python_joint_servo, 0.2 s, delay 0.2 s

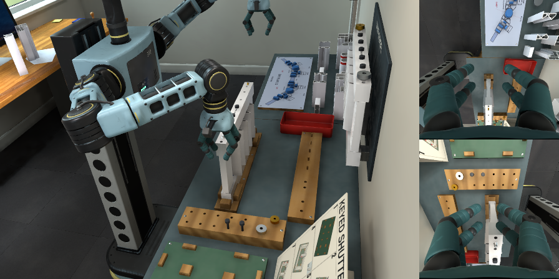R joints 108 62 -95 104 -79 98 41, 458 -284 247, 0 1 -100, -100 -1 0, 25, tips 18 -21 131, 19 21 131, -19 20 131, -19 -20 131. L joints 132 68 -107 93 -73 111 26, 437 383 350, 1 0 -100, 100 1 1, 50, tips 18 33 131, 19 -33 131, -19 -33 131, -19 33 131. Torso joints 656. Base. Camera 733 -1052 834, -30 77 -56, 95 30 -10
right.servo_j([1.882, 1.090, -1.653, 1.815, -1.374, 1.716, 0.723])
right.gripper.move(0.025)
right.move_thumb(0.018, -0.021, 0.131)
right.move_index(0.019, 0.021, 0.131)
right.move_middle(-0.019, 0.020, 0.131)
right.move_ring(-0.019, -0.020, 0.131)
left.servo_j([2.310, 1.190, -1.869, 1.620, -1.277, 1.939, 0.453])
left.gripper.move(0.050)
left.move_thumb(0.018, 0.033, 0.131)
left.move_index(0.019, -0.033, 0.131)
left.move_middle(-0.019, -0.033, 0.131)
left.move_ring(-0.019, 0.033, 0.131)
torso.move(0.656)
base.move(0.000, 0.000, 0.000)

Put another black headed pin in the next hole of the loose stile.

right.servo_j([1.697, 1.143, -1.772, 1.762, -1.533, 1.475, 0.601])
left.servo_j([2.311, 1.189, -1.868, 1.620, -1.277, 1.940, 0.453])
left.gripper.move(0.049)
left.move_thumb(0.018, 0.033, 0.130)
